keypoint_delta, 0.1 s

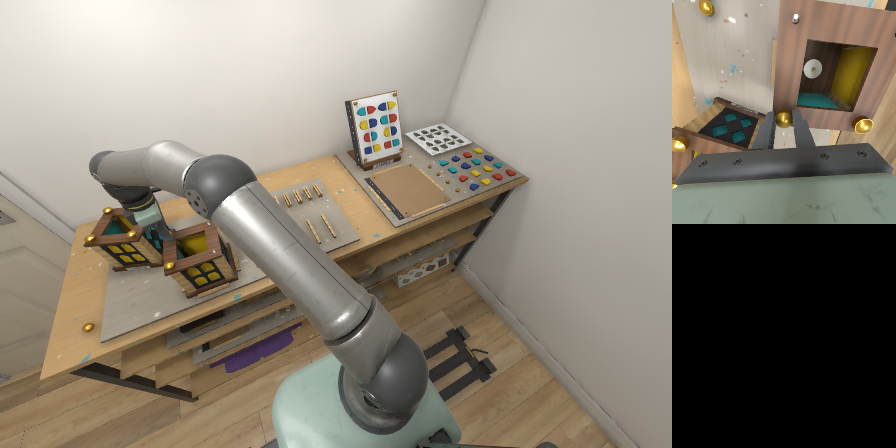R -480 557 439, 0 100 0, 59 0 -81, 23. Base. Camera 727, 0 76 65, 100 0 0

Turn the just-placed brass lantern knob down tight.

R499500500520500502483500498 B500500500
